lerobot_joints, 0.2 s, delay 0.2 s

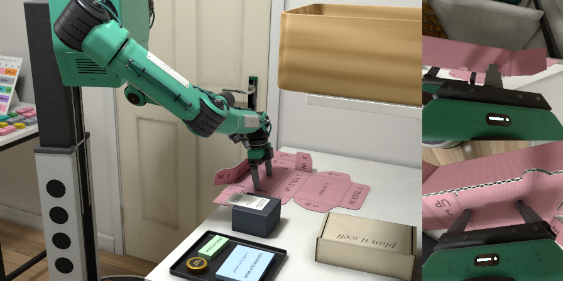R joints 50 -8 -91 57 43 -74 93, 537 137 16, 16 -6 -99, 34 94 0, 110. L joints -10 29 -12 111 25 -58 -1, 487 278 69, 54 -19 -82, 36 93 1, 0. Torso joints 830. Base. Camera 547 -1505 749, -11 93 -34, 99 12 1
{"right_j1.pos": 50.1, "right_j2.pos": -7.8, "right_j3.pos": -90.9, "right_j4.pos": 56.7, "right_j5.pos": 43.2, "right_j6.pos": -73.8, "right_j7.pos": 93.0, "right_grip.pos": 100, "left_j1.pos": -10.3, "left_j2.pos": 28.8, "left_j3.pos": -12.3, "left_j4.pos": 110.8, "left_j5.pos": 25.1, "left_j6.pos": -58.1, "left_j7.pos": -0.9, "left_grip.pos": 0, "t1.pos": 830.0, "forward.pos": 0.0, "left.pos": 0.0, "turn_left.pos": 0.0}

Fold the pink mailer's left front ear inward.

{"right_j1.pos": 49.0, "right_j2.pos": -8.5, "right_j3.pos": -91.5, "right_j4.pos": 53.9, "right_j5.pos": 42.9, "right_j6.pos": -71.5, "right_j7.pos": 91.9, "right_grip.pos": 100, "left_j1.pos": -10.8, "left_j2.pos": 38.4, "left_j3.pos": -14.1, "left_j4.pos": 115.9, "left_j5.pos": 29.8, "left_j6.pos": -63.6, "left_j7.pos": -7.9, "left_grip.pos": 36, "t1.pos": 828.8, "forward.pos": -0.1, "left.pos": 0.0, "turn_left.pos": 0.0}
